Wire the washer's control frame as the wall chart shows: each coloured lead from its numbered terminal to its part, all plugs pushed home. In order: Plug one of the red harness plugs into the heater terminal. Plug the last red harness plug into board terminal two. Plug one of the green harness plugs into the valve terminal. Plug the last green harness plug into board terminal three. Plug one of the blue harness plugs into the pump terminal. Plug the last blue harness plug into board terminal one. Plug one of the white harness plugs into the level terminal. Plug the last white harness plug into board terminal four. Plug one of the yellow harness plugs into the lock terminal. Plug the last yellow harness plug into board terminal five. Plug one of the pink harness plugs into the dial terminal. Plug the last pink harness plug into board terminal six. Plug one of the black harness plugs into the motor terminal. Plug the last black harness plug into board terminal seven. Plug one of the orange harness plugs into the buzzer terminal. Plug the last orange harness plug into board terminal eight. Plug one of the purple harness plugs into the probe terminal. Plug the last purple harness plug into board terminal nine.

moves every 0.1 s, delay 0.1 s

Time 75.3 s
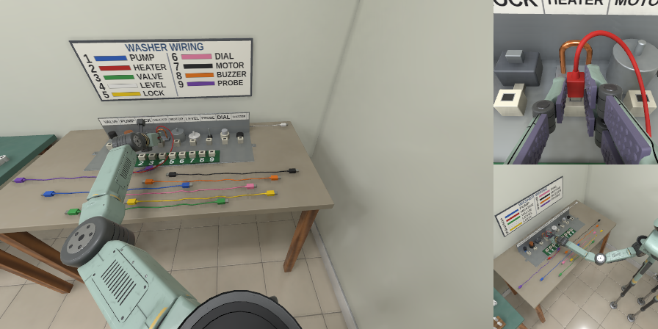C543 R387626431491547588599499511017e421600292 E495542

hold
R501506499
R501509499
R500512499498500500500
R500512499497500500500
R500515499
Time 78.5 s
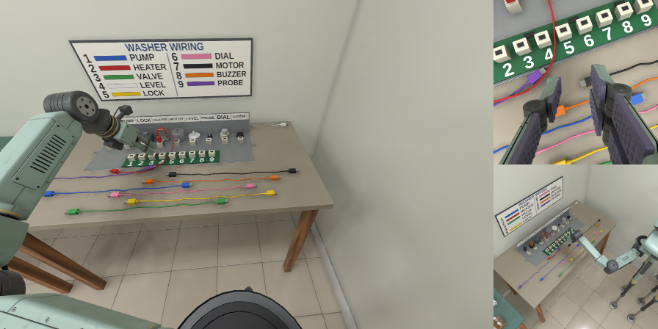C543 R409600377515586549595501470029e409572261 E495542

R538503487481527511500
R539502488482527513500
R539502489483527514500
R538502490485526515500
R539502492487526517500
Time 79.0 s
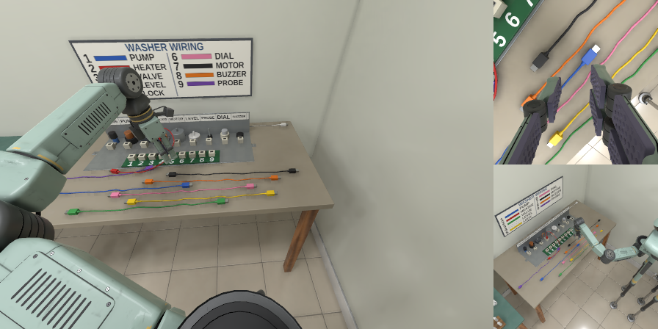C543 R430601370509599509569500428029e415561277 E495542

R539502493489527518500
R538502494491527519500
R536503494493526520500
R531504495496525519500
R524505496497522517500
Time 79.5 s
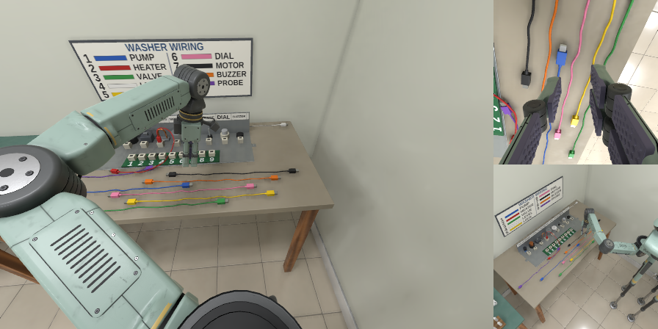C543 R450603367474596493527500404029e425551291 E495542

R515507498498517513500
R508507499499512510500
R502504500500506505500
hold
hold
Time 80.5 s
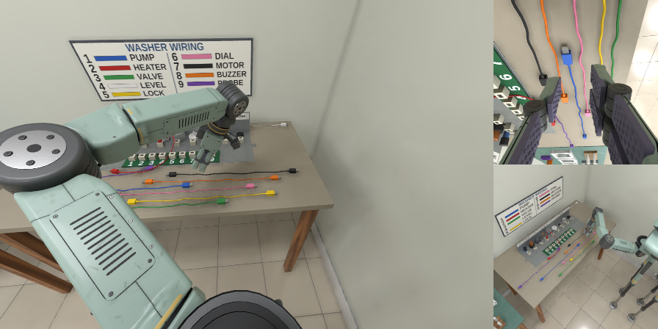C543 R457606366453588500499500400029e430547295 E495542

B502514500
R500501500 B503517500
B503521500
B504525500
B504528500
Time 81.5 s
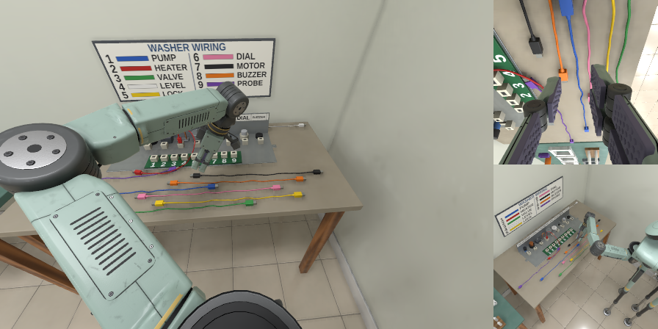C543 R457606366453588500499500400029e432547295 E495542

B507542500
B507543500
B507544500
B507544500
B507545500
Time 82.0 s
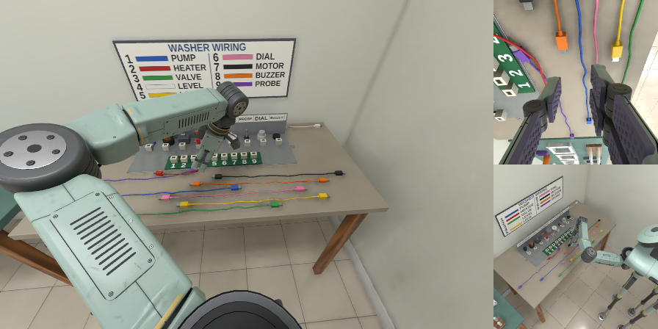C543 R457606366453588500499500400029e433547295 E495542

B507545500
B507544500
B507544500
B506542500
B506540501
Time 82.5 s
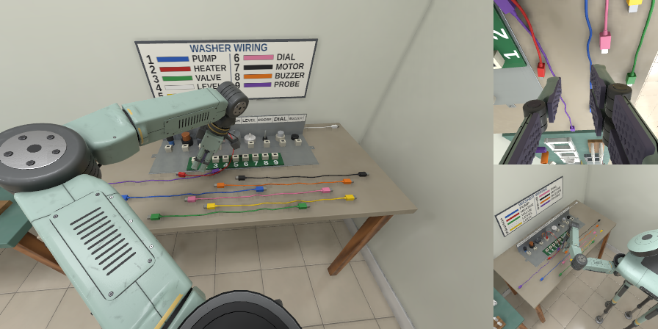C543 R457606366453588500499500400029e433547295 E495542

B506538501
B506536500
R500500500 B505533500
B505531500
B504528500
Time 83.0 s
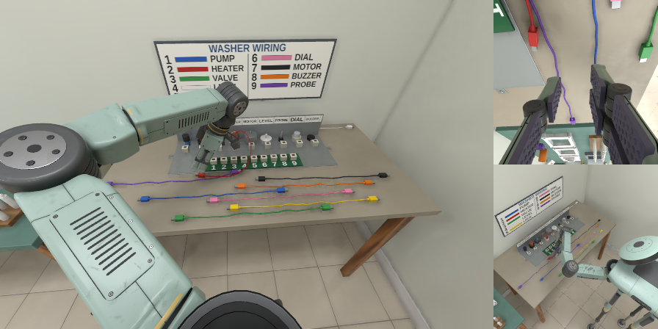C543 R457606366453588500499500400029e432547295 E495542

B504524500
B503521500
B503517500
B502513500
B501509500
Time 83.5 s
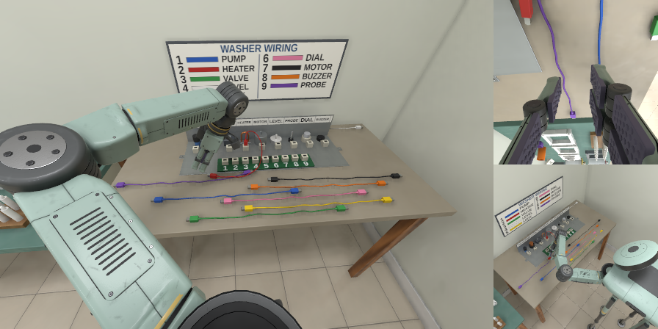C543 R457606366453588500499500400029e431547295 E495542

B501505500
hold
hold
hold
hold
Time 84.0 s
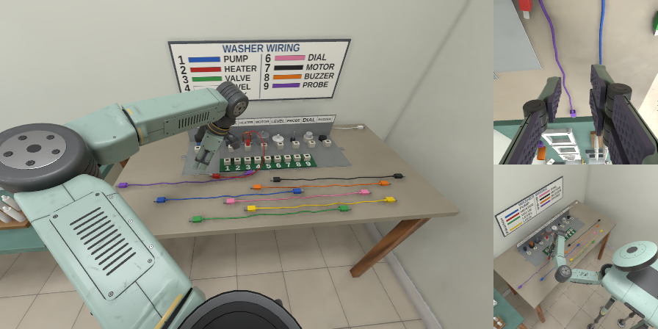C543 R457606366453588500499500400029e430547295 E495542

hold
R510503508
R521507516
R533514525
R536520529
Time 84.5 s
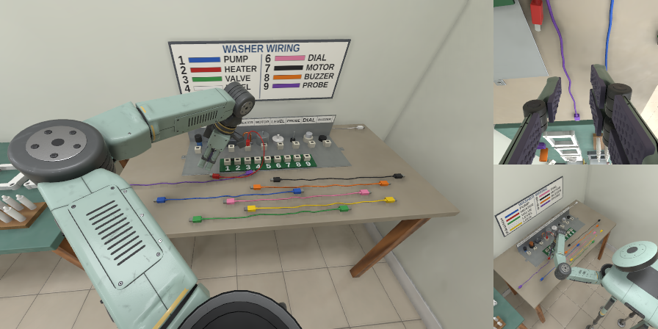C543 R463608371453588500499499400029e433548299 E495542

R532526529
R521529524501501500500
R509527515
R500523507
R496513503
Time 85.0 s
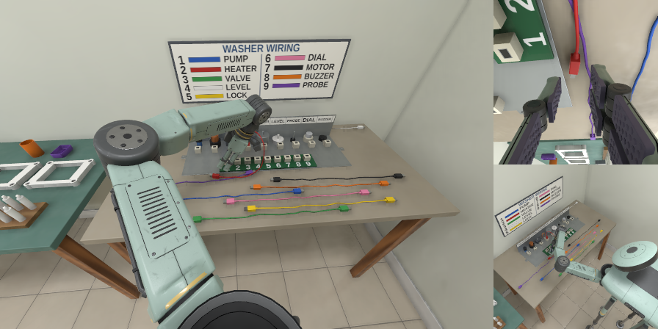C543 R474621383453588500499500400029e445556315 E495542

hold
hold
hold
R495504499500503503496
R490508498500506507500
R488513497501508509500
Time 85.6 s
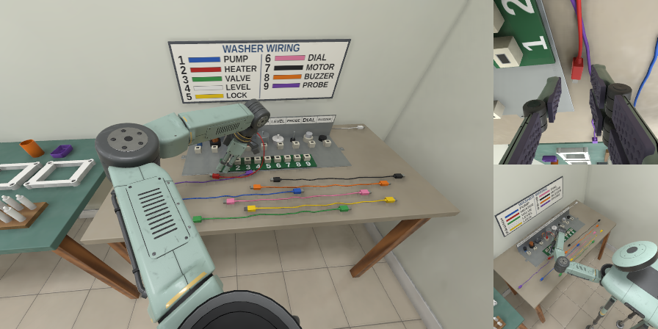C543 R473624383451587502497500400029e444558315 E495542

R488516498501507509500
R491519499500505505500
R496518500500502502500
R498513500
R500509500
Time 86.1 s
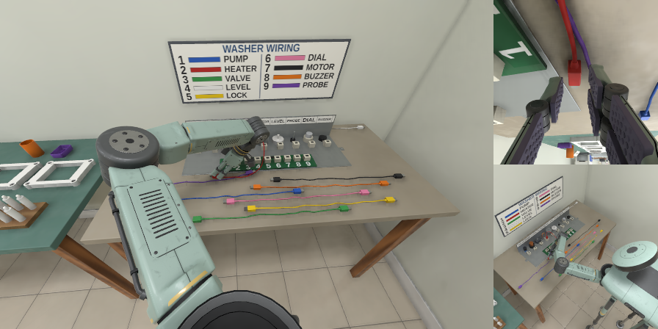C543 R468633382442581507487500401025e443559315 E495542

R500505501
R500502502
hold
hold
R501500500500500500475
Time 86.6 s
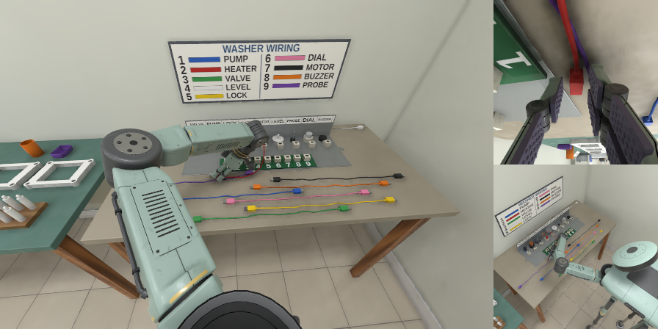C543 R468635383442581507487500401025e443561315 E495542

hold
hold
hold
hold
hold
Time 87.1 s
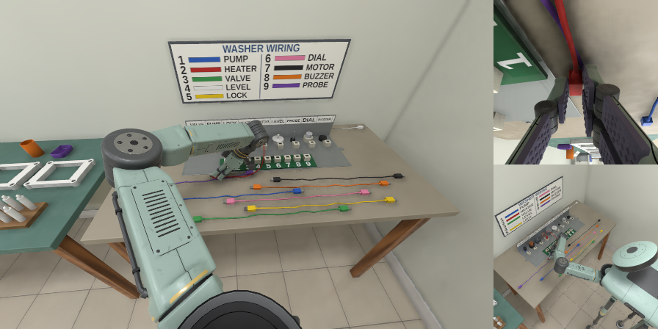C543 R468635383442581507487500401013e443561315 E495542

hold
hold
hold
hold
R500488500499499494500
R501476499498498487500
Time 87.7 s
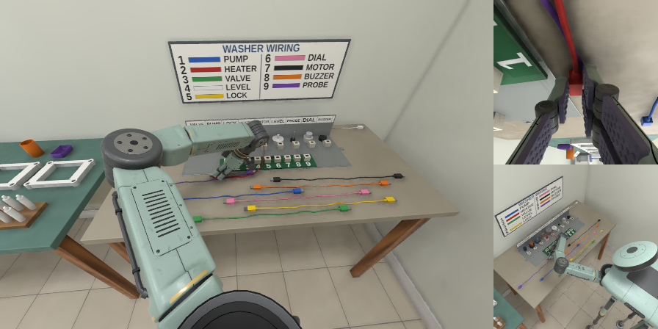C543 R468635383442581507487500401013e443561315 E495542

R502471498497497477500
R503474498497496470500e471509477
R504478499497495466500
R504480499497495465500
R504481498498495464500
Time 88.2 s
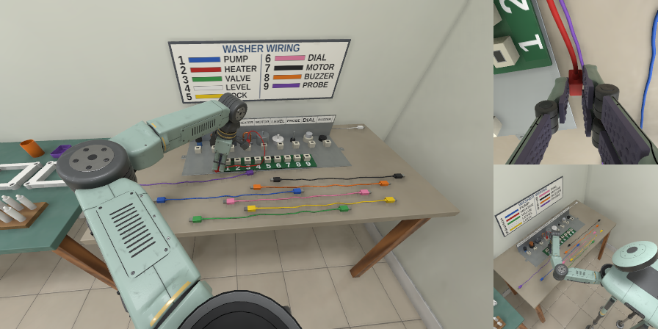C543 R470622382481598502493500400013e432562305 E495542

R505482497499495464500
R507483496499495465500
R508483496499495465500
R510484497500495465500
R512486504501495466500
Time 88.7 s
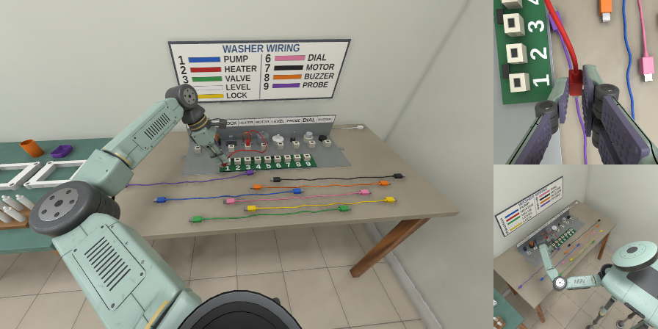C543 R473612381544590502503501400013e421578295 E495542

R512492527501496473500
R510500548500498482500
R510513552500499490500
R510523544501498495500
R508527528
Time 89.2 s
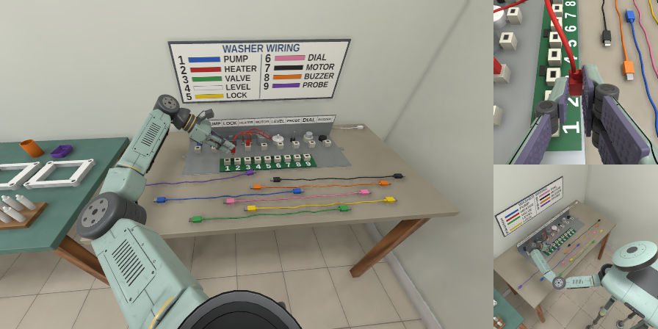C543 R478610396578562507509500400013e428591304 E495542

R506525513
R503516504
R501506501500500500500
hold
hold
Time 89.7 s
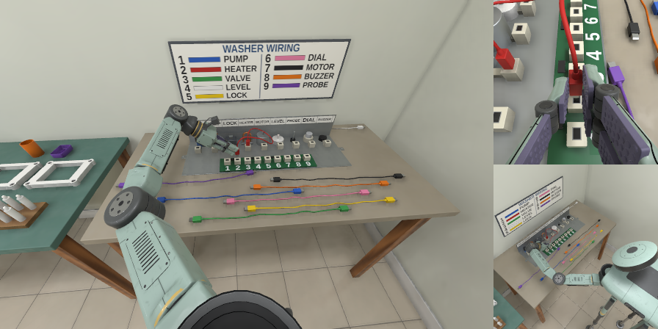C543 R480620404579561509510501401013e434595309 E495542

R499504500500500499500
R497508499499500498500
R498510499499500498500
R502509500
R504508500
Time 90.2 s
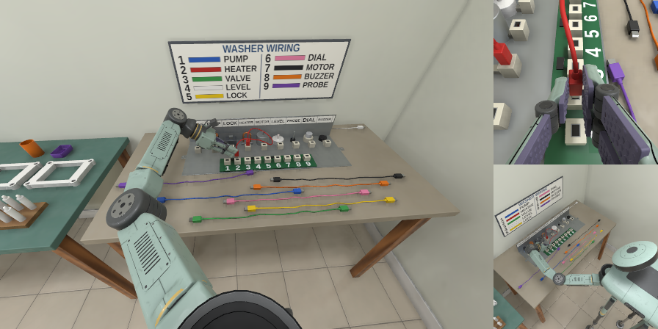C543 R479622404580559508510500401013e434597309 E495542

R503508500
R501508500
R500510500
R500509500
R499510500
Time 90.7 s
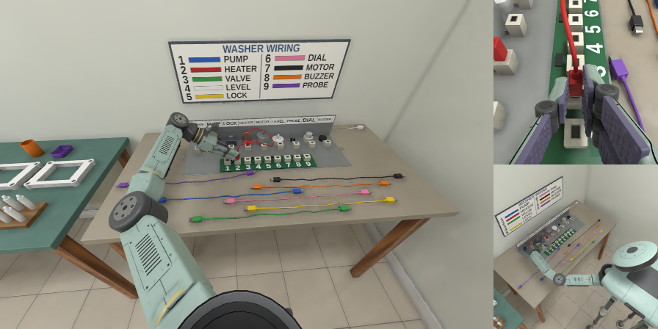C543 R480626404581559508510500401013e434599309 E495542

R500512500499500502500
R500513500499500503500
R500513500499500504500
R500515500
hold
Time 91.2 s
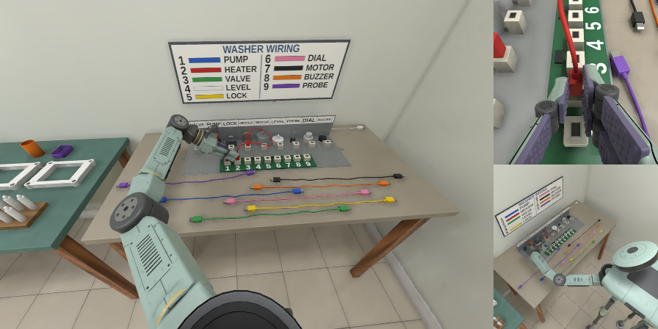C543 R480627404580559509510501401013e435600309 E495542

hold
R501508500499500502500
R501502500499500500512
R501501500
hold
hold
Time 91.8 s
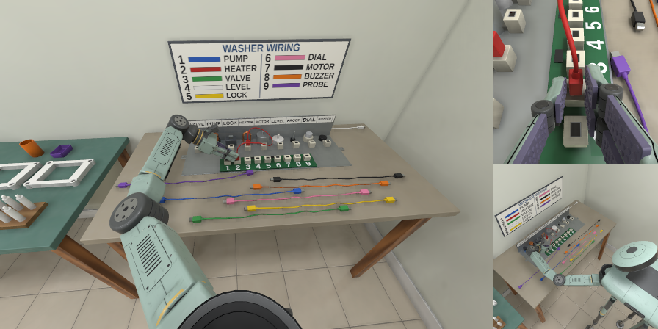C543 R480627404581559508510500401022e435600309 E495542

R498499500500500502500
R488496500499500507500
R477490498499500513500
R469475494499500517500
R468463488498500517500
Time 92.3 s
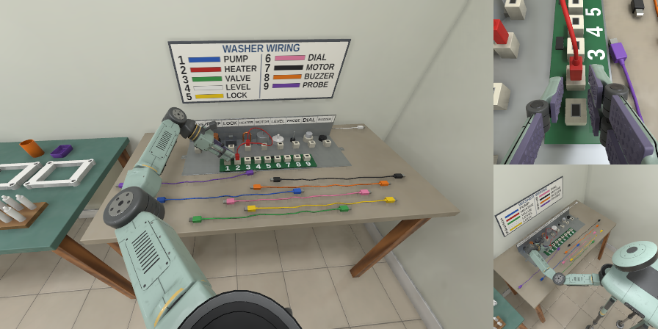C543 R474624403572569507510500401025e434595309 E495542

R479456475499500512500
R494458462499500507500
R501468449499500504500
R504480441499501505504e469490455
R505491439498501512500
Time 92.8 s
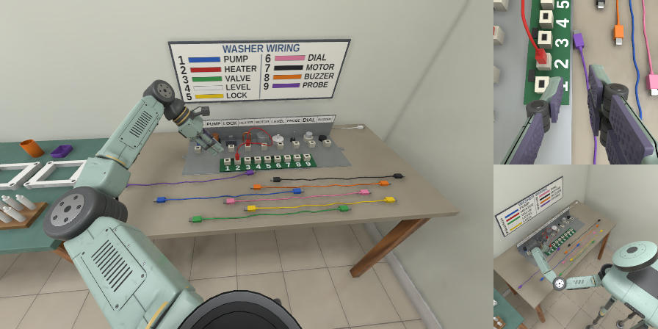C543 R467605384558581507511500401025e423581297 E495542

R505498441498500519500
R504504448497500526500
R503509455496501530500
R503511459496501533500
R502512460497500533500
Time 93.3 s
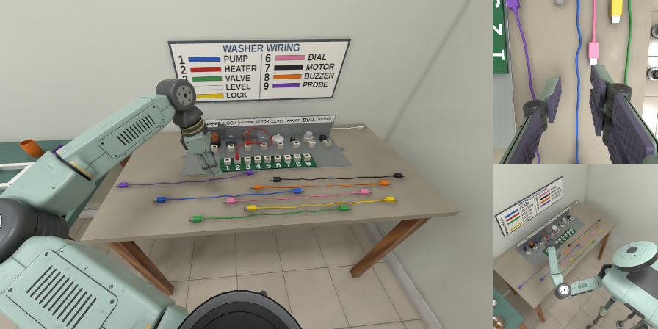C543 R470605356518598502511500401029e415566279 E495542

R501513460497500532500
R499516461497500531500
R494523467497500527500
R490529474497500523500
R488529484498500515500
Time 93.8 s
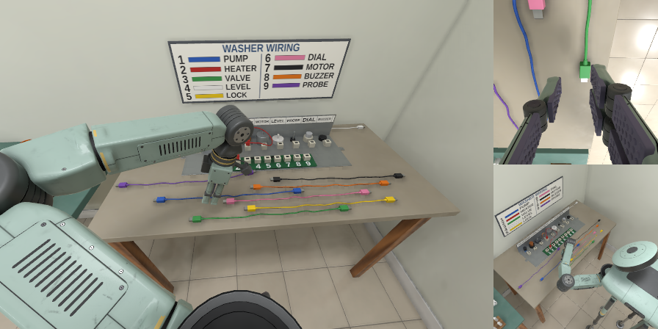C543 R469615337464593497511501401029e422546280 E495542

R489523492499500508500
R494513497
hold
hold
hold
R493505501
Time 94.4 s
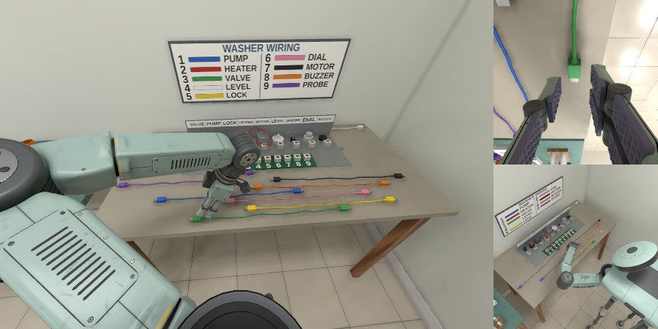C543 R466623333453588495511500401029e424545284 E495542

R487510501499500500500
R485515500
R488518500
R492519500
R496518500
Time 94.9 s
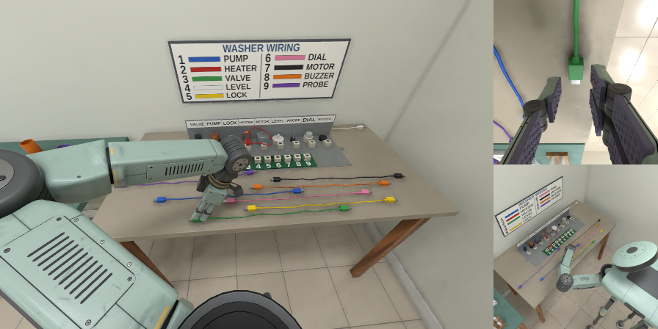C543 R460629334454588494511499401029e422548282 E495542

R499513500
R500509500
hold
R500501500
hold
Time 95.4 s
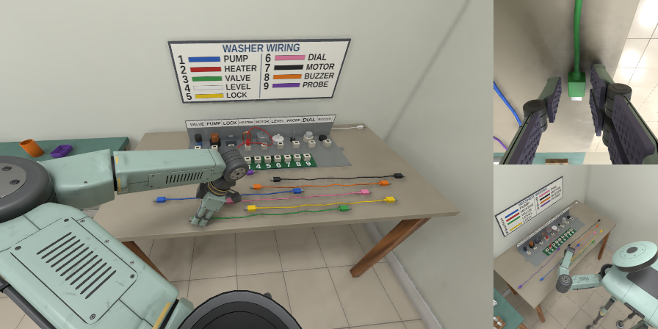C543 R459635333454588494511499401029e421552283 E495542

R500500500500500500471
hold
hold
hold
hold
